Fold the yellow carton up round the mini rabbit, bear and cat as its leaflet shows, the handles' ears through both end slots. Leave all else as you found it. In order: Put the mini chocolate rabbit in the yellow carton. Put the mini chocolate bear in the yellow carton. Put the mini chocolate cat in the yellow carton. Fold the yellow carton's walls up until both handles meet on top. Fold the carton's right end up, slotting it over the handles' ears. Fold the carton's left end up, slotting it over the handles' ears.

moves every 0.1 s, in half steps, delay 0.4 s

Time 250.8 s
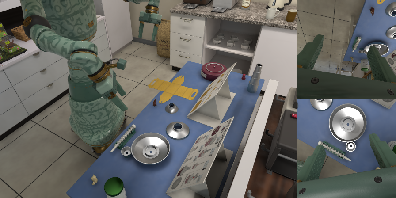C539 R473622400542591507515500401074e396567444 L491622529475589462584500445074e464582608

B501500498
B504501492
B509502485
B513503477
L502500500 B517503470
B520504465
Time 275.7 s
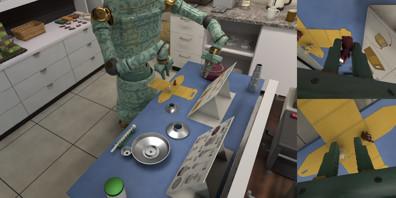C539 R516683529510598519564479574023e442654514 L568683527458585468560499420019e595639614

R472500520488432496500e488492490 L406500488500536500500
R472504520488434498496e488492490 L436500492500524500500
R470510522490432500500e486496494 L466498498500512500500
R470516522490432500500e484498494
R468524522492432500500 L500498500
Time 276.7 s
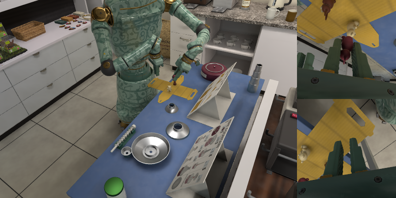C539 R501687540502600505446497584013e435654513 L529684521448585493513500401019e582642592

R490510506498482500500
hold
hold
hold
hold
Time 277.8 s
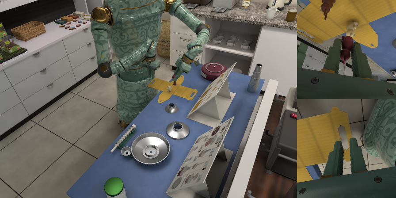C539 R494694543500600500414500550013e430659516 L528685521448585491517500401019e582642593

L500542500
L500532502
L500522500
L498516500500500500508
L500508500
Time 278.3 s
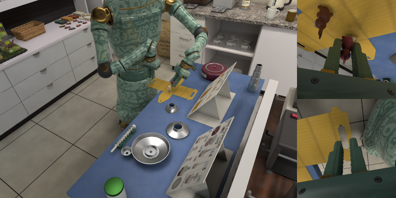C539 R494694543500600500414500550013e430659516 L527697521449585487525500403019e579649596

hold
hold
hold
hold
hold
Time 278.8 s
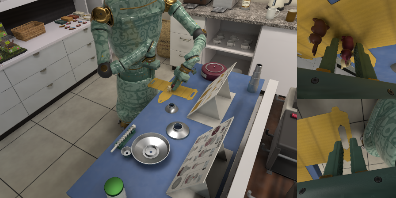C539 R494694543500600500414500550013e430659516 L527701521449585487525500403027e578650596

hold
L500500502
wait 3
R496498506500502500500 L506478502
R494498512500504500500 L514454504
L522430506
L526424508498504500500
L524440502496518498500
L522464498492534494500
L520488492488548492500
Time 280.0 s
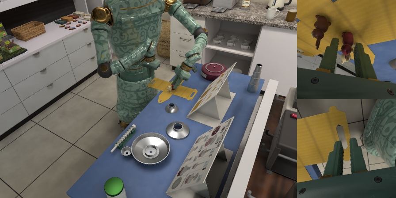C539 R493694544500600500415500552013e430659516 L529695521449585487525500403027e581646597

L522504488486558490486
L522510488486562488500
L522510488484562488500
L522510488484560488500e472498468
L522510486484560488500
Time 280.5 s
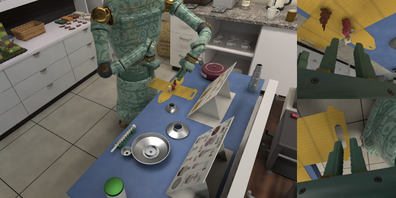C539 R493694545500600500415500552013e430659516 L536685521450587495497492400027e582640591

L522510486484562486500
L524510486484562486500
L524510486484562488500
L524510484484562488500
L524508484484562488500
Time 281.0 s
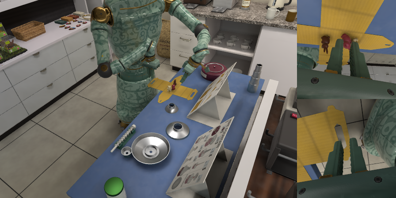C539 R494694545500600500415500552013e430658516 L542688517461592508443482420013e575638583

L524508484484560488500
L524510482484560488500
L524510482484562488500
L524510482484562488500
L522508482484560488500
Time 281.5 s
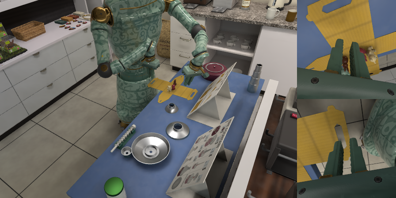C539 R493694545500600500415500552013e430658516 L548690513475596512409482462013e571637578

L522508482484560488500
L520508482486556488500
L516506486488544490500
L510504490492530494500
L506502496496516498500
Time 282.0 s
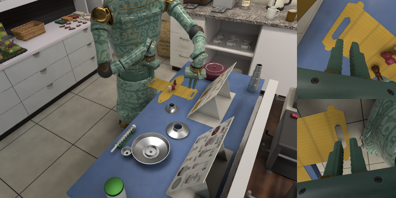C539 R493694545500600500415500552013e430658516 L555693508493600507404492525013e567638576

hold
hold
hold
R500520502 L500518502
R500538502 L500536502
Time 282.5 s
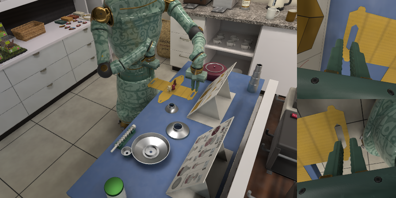C539 R493694545500600500415500552013e430658516 L558695505500600500415500553013e567638576

R498538500 L500538500
R500528498e488524526 L500528500
R500524500e492522524 L498522500
R500520502e494516518 L500520500
Re496508510 L500512500
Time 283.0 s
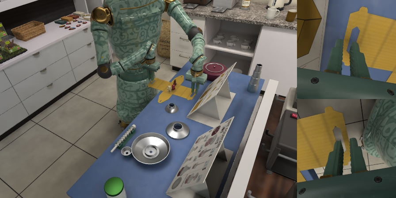C539 R493699545500600500415500552013e428661519 L558700505500600500415499553013e566640577

R500504500
hold
R500500500
hold
hold
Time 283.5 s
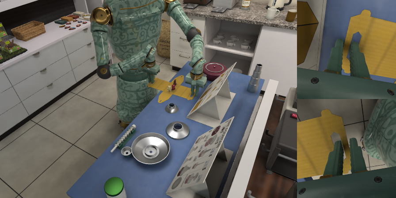C539 R493704545500600500415500552013e426666524 L558704505500600500415500553013e564642576

hold
R502498498
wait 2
R500500500
hold
R500500500500500500494 L500508502498500500493
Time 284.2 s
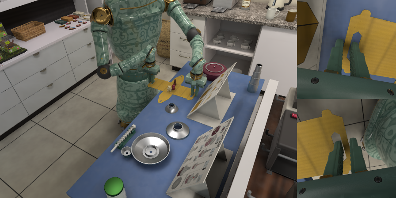C539 R494704545500600500415500552013e426666524 L558704505500600500415500553013e564641576

hold
hold
L500508502500500500500
R500500500500500500497
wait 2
R500496500 L500502500484500510500
R500494500 L498498500468500520500
R502494500 L500496502462500522500
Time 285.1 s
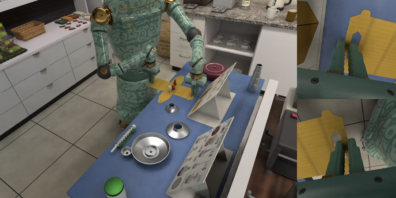C539 R494704545500600500415500552008e426666524 L558704505500600500415500553008e564642576

R500494502502500504500 L500494502466500518500
R500488500508500512500 L498488502472502502500
R504482500514500520500 L498482502478502484500
R504478500516500528500 L496478504482500474500
R506474498518500530500e558436452 L492474506482500470500
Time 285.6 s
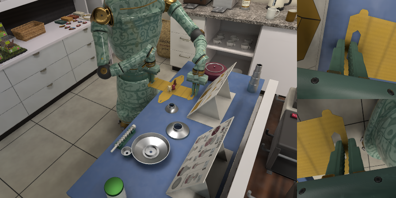C539 R494703545499600501414499552008e427665523 L558703505487596476415501552008e574649589

R508472496518500528500 L490474508482500472500
R510474494516500526500 L486476508484500476500
R512478492512500520500 L484480508488500482500
R512480492508500512500 L486484508492500488500
R510486494 L488490508
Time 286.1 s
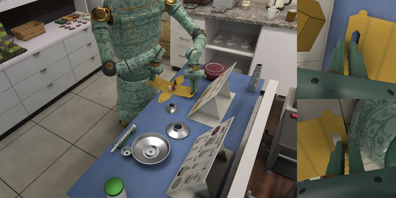C539 R494698544474595516418470550008e440652513 L558697506509590458419531550008e577651596

R506494496 L492498504
R498510500492500490500 L500510500508500512500
R492524504486500480500 L506524496514500522500
R490532506482500472500 L510534494520502528500
R494524504486500476500 L504526496516502522500
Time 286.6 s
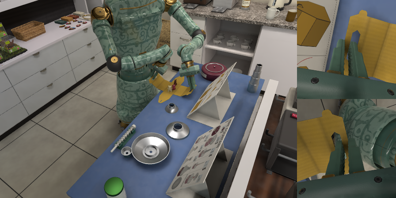C539 R496694543464590522423457547008e447645510 L556693507519586452423543547008e577652598

hold
L500500502
hold
R500500500500500500505 L498496502
L498490502
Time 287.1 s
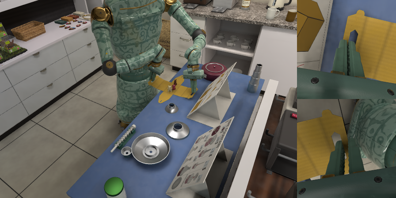C539 R494699544479597513417476551008e438653513 L557699505503592462418524552002e576651595

R500490500 L498486506500500500511
R504474500 L500484508
R502474498500484496540 L498488506502500502540
R496488502498452492540 L496494504508500506540
R488500504498428488518e492506502 L494498502516500510528
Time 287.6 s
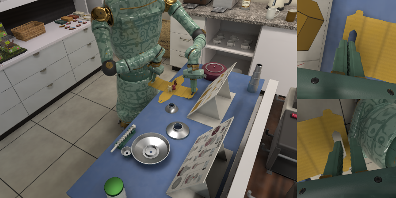C539 R494699544480597512417476551013e438653513 L557697506503592462418524552012e577650596

R488502506498416486500e486508502 L492498502520500514500
R488504506498410484500e478512504 L490498502524500516500
R488504508498410484500e472516508 L490498504524500518500
R488502508498410484500e466518510 L490496504524500518500
R488502508496410484500e460528520 L490496502524500516500
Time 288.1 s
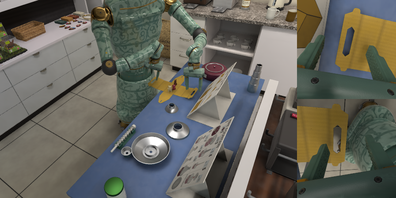C539 R493696544484599503402484508061e437652512 L556696507497596471416513553070e576648592

R490504510496412484500e454538530 L492496502522500514500
R490504508498418486500e452538534 L494496502518500512500
R494508506498440490500 L496502502512500508500
R496518504498472494500 L498516502
R498524502500492498500 L498526502
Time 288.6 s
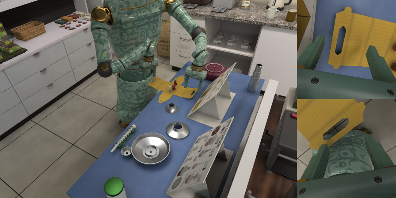C539 R490697546501600495427497432061e428659516 L554695508481598492416488553070e572643583

R500524500 L500528502
R500518500 L500520500
hold
hold
hold
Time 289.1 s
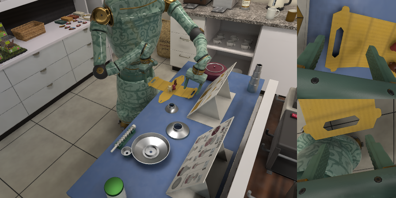C539 R490701547508600496448500415061e421664522 L553699508478597498417482552070e570642581

hold
R508500496 L494500506500498500500
R516496492 L486496510
R518474492498500498500 L484476512
R516454492496500496500e524482478 L484454512
R520448488496500494500e524480478 L478448516
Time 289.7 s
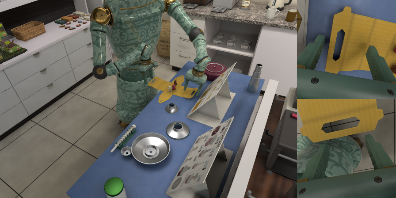C539 R490703547508600496448500415061e420665523 L553701508478597498417482553070e569643581

R522452486496500492500 L474454518498500502500
R526458484492500488500 L474462516496500502500
R528466484490500486500 L474468516496500504500
R528470484488500482500 L472472516496498506500
R528472482486500476500 L472472518494498508505
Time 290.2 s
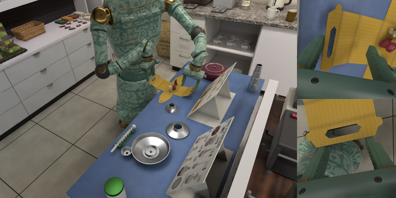C539 R494695545510599494448500415061e426662519 L549693511478598497416483552070e572643583

R528476482484500472500 L470472520494498510500
R528478482480500470500e482526526 L468472524496500512514
R530480482480500468500e478522522 L466472526498500514500
R534482480480500468500e476512514 L460472526500498516500
R536484478478500468500 L460476524504498520500
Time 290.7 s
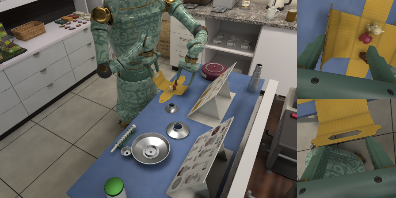C539 R502685540527595484448500415061e427662519 L541684515474596491416482552076e577642588

R536488478478500466500 L462480522506498520500
R534492478480500468500 L466484522504498518500
R534494478480500468500 L466488520500498514494
R532496478480500470500 L470494518498498510500
R530498480482498474500 L476500516498498506490
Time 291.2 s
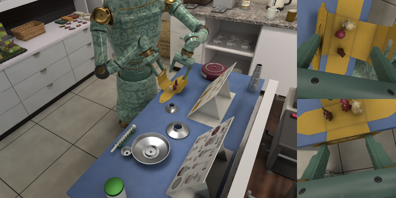C539 R510681535550581469448500415061e423664522 L532677521462592490418472551084e580643591

R526500484486500478500 L482506512496500498500
R522500488490500482500 L486510510492500490488
R512500494494500490500 L496510506484498482500
L506508500476498478482
L512508496474498476500e498518518
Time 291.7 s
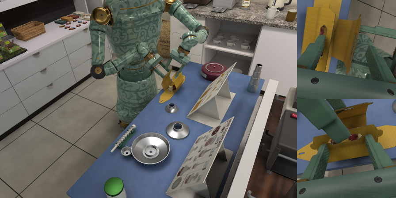C539 R519680529569558457448500415061e418663521 L524675526453587489421463549068e580646594

L516508492476498476480e496520516
L518504490480500480500
R500500500 L516502492484500486500
L508502496490500492500
L502500498
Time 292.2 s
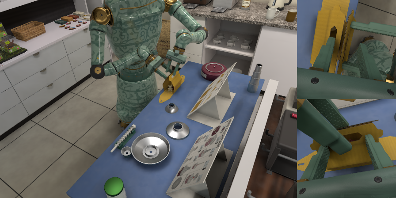C539 R522681528574550455448500415061e417663521 L524678526469591473416487552024e579650598

hold
hold
hold
hold
hold
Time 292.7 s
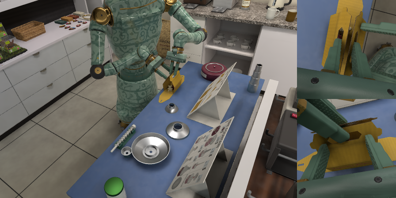C539 R522681528574550455448500415061e417663521 L527679525478590464415500553018e579651600

R498500502
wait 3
R482488510 L500500500
R464478516504504500500 L500502500
R452486504520516504500
R448498484536530508500 L500504502
R446508468548542512500
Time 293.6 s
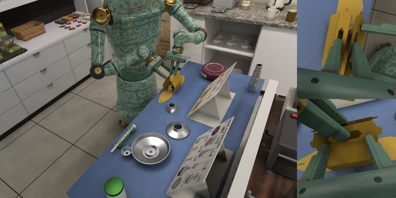C539 R522681528574550455448500415061e417663521 L527679525478590464415500553018e579651600

R446514462554548512500 L500502502500500500492
R450516462556550512500
R454514464556550514517 L500500500500500500496
R470514466556548514500
R488512466556548514500e550500492 L500502500502500500497
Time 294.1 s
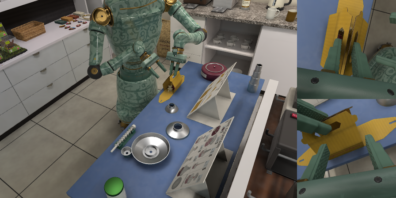C539 R509679525559567455429518432061e412667527 L527679525477590464415500553018e579652600

R506510466556550514500e560486474 L500504500
R522508466556548512500e562474462 L500506500500500500497
R532508468556548512500e560464456 L498508500
R534504470556548512500e554458456 L498508500
R536502472554548512500e552458462
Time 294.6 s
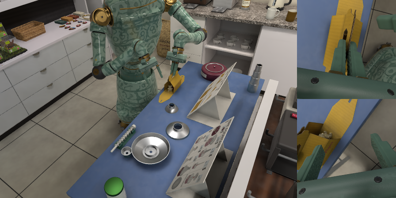C539 R501683515533591476406530483078e422668527 L527679525477590464415500553004e579651600

R536502474552544512500e548462470
R530502478542536508500
R520500484528526506500 L500504500
R510500492514514502500
hold
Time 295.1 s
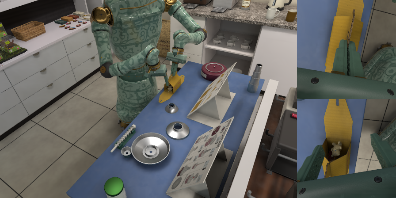C539 R510685507518597514408512537078e437658517 L527680525477590464415500553001e579652600

hold
hold
hold
hold
hold
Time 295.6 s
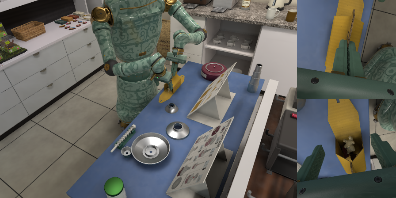C539 R514685504518594529415500553078e440655516 L527680525477590464415500553001e579652600

R486508480506500496460 L500504504496500502500
R472518458512500492460 L502502508492500504500
R462526440518498490460 L502500510490500506500
R458530434520498488474 L504500510490500506500
R464536444516500488500 L504500508492500506500
R474542462512500492500 L504500508492500506500
R490546484506500496500e514510512
